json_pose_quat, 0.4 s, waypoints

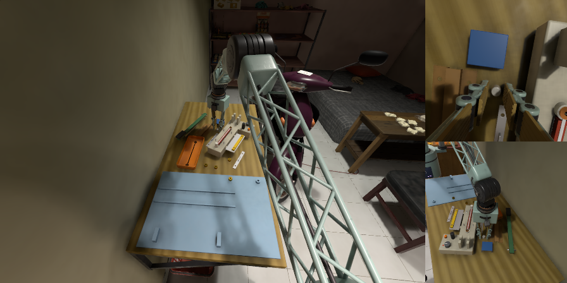R 1006 262 30, 0 0 -100, -42 -91 0, 28. Camera 64 217 760, 73 6 -68, 9 -100 0
{"arm": {"position": [1.006, 0.262, 0.030], "rotation": [0.001, 0.977, -0.214, -0.001], "gripper": 0.028}}

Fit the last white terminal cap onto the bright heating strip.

{"arm": {"position": [1.006, 0.262, 0.027], "rotation": [0.000, 0.977, -0.214, 0.000]}}
